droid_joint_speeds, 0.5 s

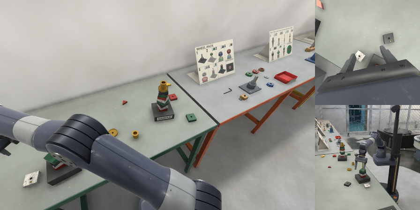R joints -58 62 28 0 68 0, 445 619 193, 20 32 -93, 85 -53 0, 75. Torso joints 537. Base. Camera 20 135 705, 69 -18 -70, -25 -97 0

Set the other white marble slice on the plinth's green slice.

[-0.38, 0.07, 0.27, -0.69, -0.14, 1.74, 0.32, 0.000, 0.000, 0.000, 0.000]
